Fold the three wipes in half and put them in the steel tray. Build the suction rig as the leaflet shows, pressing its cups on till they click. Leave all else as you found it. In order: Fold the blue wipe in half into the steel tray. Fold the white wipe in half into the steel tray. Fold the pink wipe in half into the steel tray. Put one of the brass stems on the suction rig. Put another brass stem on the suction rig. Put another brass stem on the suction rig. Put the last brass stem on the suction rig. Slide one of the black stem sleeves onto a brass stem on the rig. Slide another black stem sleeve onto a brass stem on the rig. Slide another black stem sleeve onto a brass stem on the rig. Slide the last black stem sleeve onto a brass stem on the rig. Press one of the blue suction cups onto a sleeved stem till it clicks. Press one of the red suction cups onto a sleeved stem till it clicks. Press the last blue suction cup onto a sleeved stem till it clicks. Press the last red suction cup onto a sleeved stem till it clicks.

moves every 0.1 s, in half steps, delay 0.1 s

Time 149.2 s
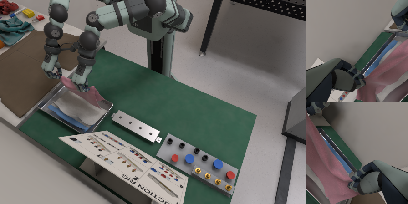C558 R385661388500600500450500413000t513530605i517543603m504542601r491541598e398596477 L425653366500600499550500587000t513468605i518457603m504459602r491460598e500593419

R498528492e491526485 L497534491
R495518490 L493528486
R494510487 L490524479
R494508487498500499500 L489520476
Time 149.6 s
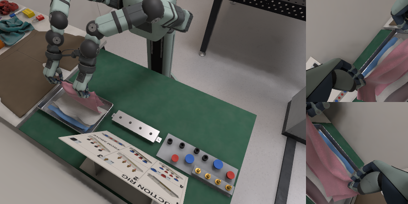C558 R384667386499600500450500413000t513530605i517543603m504542601r491541598e397601475 L424660364500600500550500587000t513468605i518457603m504459602r491460598e498597416

R495506490 L492522483
R496504495500500500500 L498524492
R501502498 L504524501
R502502501 L509526508
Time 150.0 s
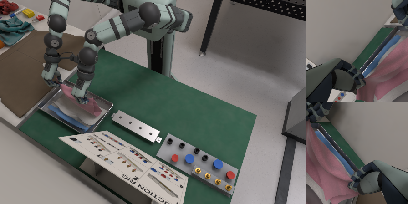C558 R383669383500600500450500413000t513530605i517543603m504542601r491541598e397603472 L422666360500600500550500586000t513468605i518457603m504459602r491460598e494601415

R502502501 L510524511
L511520512
R502500501 L510516514
L508510513
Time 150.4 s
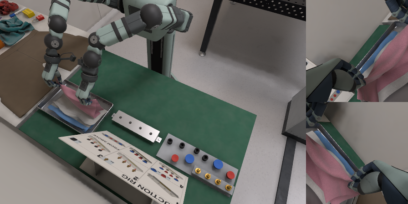C558 R383669383500600500450500413000t513530605i517543603m504542601r491541598e397603472 L424671362500600500550500587000t513468605i518457603m504459602r491460598e496602413

L507506507
L505500503
hold
hold
hold
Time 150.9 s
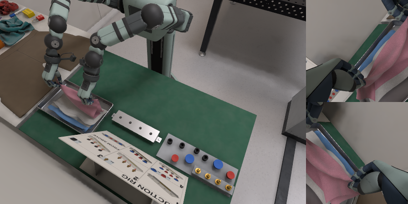C558 R383669383500600500450500413000t513530605i517543603m504542601r491541598e397603472 L424672363500600500550500587000t513468605i518457603m504459602r491460598e497601413

hold
R503498502 Le497512493
L504500501
L504500501
hold
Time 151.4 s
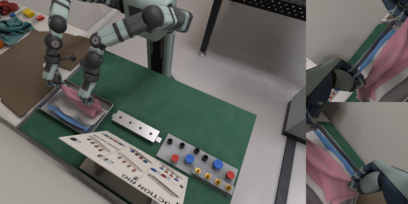C558 R383669383500600500450500413000t513530605i517543603m504542601r491541598e397603472 L424672363500600500550500587000t513468605i518457603m504459602r491460598e498602412

hold
R501500498 L499500497
R497502493 L497502491501498498500
R493508488 L491508485
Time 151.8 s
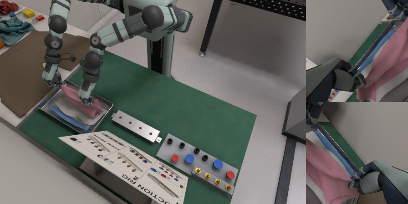C558 R383669383500600500450500413000t513530605i517543603m504542601r491541598e397603472 L424672362500600500550500587000t513468605i518457603m504459602r491460598e497602412

R491510485 L489510481
R491510485 L489510481
R493512486 L490512482
R494514484500500500500 L492514480
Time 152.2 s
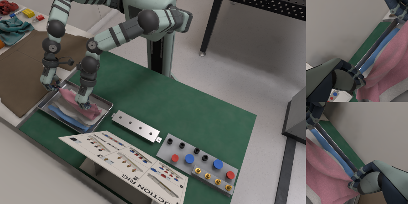C558 R380672379500600500450500413000t513530605i517543603m504542601r491541598e398606469 L421675358501600500549499587000t513468605i518457603m504459602r491460598e493607412

R491516485 L492518483
R489520483 L492520483
R491522485 L491520485
R493522486 L494520487
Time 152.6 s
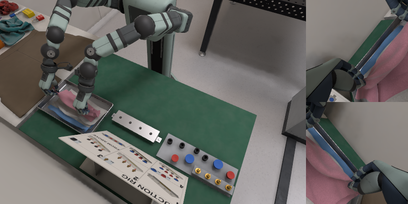C558 R378676375500600500450500413000t513530605i517543603m504542601r491541598e400610465 L419679354501600500550499587000t513468605i518457603m504459602r491460598e489612412

R493522488500500500500 L496518488
R495522490 L497518491
R497522491 L498518492
R497522491 L498518492
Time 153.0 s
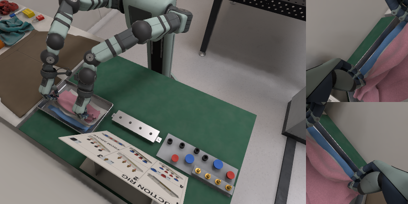C558 R376681372500600500450500413000t513530605i517543603m504542601r491541598e402615461 L417684351501600500550500587000t513468605i518457603m504459602r491460598e486618412

R495524492 L497520493
R497524493 L499518494
R498522496 L501516496
R499514497 L501510498
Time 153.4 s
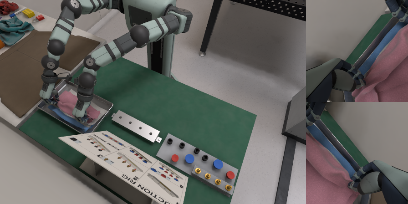C558 R375687370500600500450500413000t513530605i517543603m504542601r491541598e403620458 L416688349501600500550500587000t513468605i518457603m504459602r491460598e484623412

R500508500 L502506501
R502502501 L503502502
hold
hold
hold
